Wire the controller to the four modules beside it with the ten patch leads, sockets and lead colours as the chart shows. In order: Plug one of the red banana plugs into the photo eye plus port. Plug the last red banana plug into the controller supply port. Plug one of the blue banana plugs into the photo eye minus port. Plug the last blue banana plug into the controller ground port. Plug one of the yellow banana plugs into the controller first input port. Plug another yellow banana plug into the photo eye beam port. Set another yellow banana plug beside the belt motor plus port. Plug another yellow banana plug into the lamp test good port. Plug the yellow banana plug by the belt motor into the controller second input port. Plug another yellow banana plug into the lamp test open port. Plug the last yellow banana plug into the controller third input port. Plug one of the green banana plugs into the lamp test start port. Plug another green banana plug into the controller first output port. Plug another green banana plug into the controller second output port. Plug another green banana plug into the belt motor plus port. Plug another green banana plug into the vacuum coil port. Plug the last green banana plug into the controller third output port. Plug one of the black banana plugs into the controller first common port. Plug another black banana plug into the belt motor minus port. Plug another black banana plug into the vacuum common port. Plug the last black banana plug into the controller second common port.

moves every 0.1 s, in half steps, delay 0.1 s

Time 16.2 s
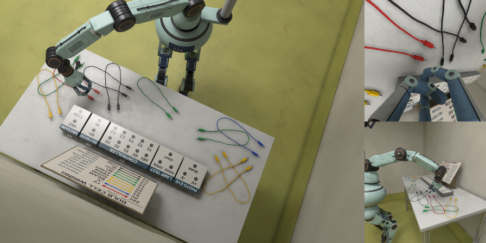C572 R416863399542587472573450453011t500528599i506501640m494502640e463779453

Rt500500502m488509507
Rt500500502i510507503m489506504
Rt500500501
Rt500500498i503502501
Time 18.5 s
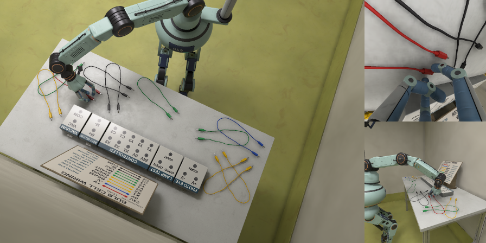C572 R415878399542587472572450452033t500528602i520511647m480511647e460789452

R500500500
hold
Ri493496500m507496500
Ri487492493m513492493
Ri487492493m513492493
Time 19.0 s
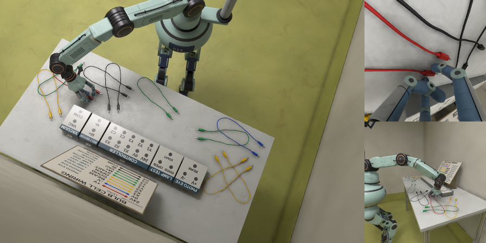C572 R415878399541587472572450452028t500528602i516510647m483510647e460789452

Ri487492492m513493492
Ri487494492m513494492
Ri486496492m513496492
Ri487498492
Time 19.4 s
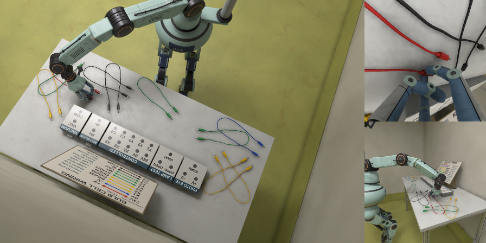C572 R415878399541587472572450452018t500528602i511503642m489503642e460789452

Rt500500498i487499493m513499493
Rt500500497
hold
hold
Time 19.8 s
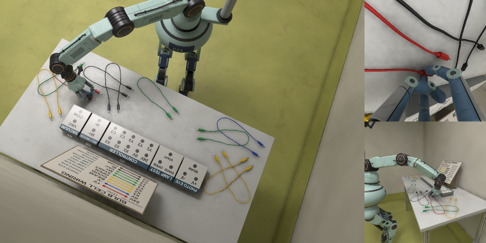C572 R415878399541587472572450452018t500528600i511502642m489502642e460789452

hold
R500486500
R500470500
R500458500
R500452500
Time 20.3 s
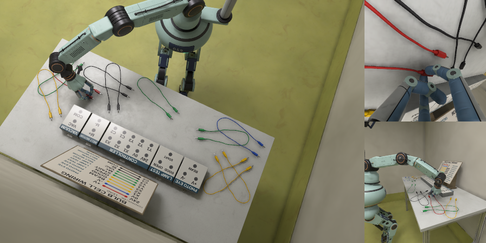C572 R415875399541587472572450452017t500528599i511502642m489502642e461786452

R500448500
R500452500501500499500
R500472500
hold
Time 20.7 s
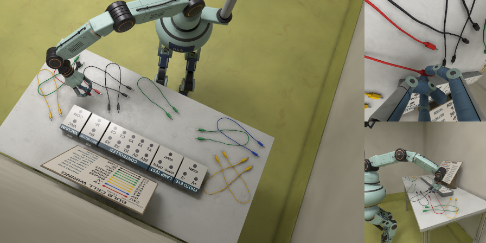C572 R415864399541587472572450452017t500528599i511502642m489502642e462780453

hold
hold
R486474511503500506500
R473448524509500511500
R468428533513500515500
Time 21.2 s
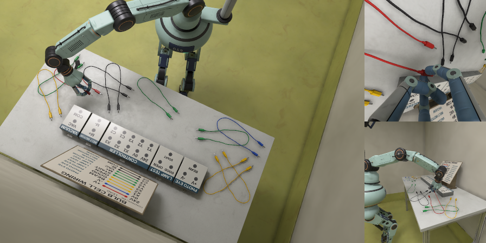C572 R414861400540588473573452451017t500528599i511502642m489502642e462778453

R464416534516500521500
R465410536517500522500
R468406533519500524500
R473404530519500524500
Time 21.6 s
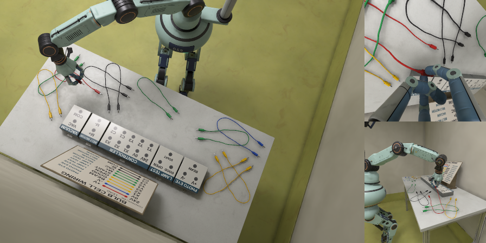C572 R406844408527595483578468447017t500528599i510502642m489503642e466766456

R479402527522500524500
R483398523523500525500
R487396519522500527500
R495398514520500528500
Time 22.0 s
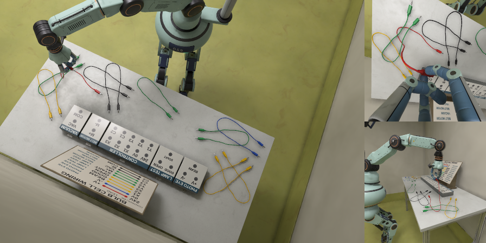C572 R401822415508600498582492443017t500528599i510502642m489503642e472755456

R502396510520500528500
R507396504519500527500
R510396501519500527500
R517396500517502528500
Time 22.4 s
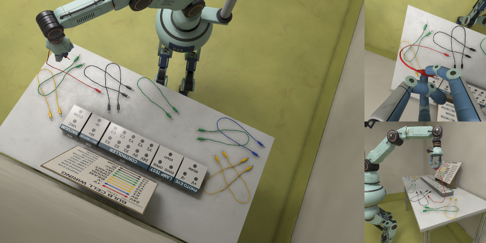C572 R400796418485598513580520444017t500528599i510502642m489503642e484743455

R523396494517502528500
R527398490516500530500
R531402485514500528500
R537404485512500528500
